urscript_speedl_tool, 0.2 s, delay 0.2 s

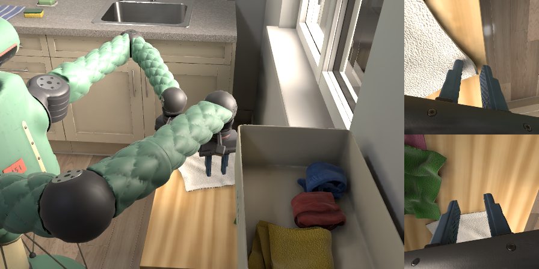R 59 750 924, 0 100 0, -97 0 -24, 33. L -97 911 1248, -9 100 3, -90 -9 43, 24. Camera 933, 1 56 83, 100 -3 0

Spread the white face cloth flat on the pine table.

speedl(in_tool([0.000, 0.000, 0.000, 0.00, 0.00, 0.00]), a=5) # right
rq_move(178) # right
speedl(in_tool([0.001, 0.005, -0.010, 0.00, 0.00, 0.00]), a=5) # left
rq_move(171) # left
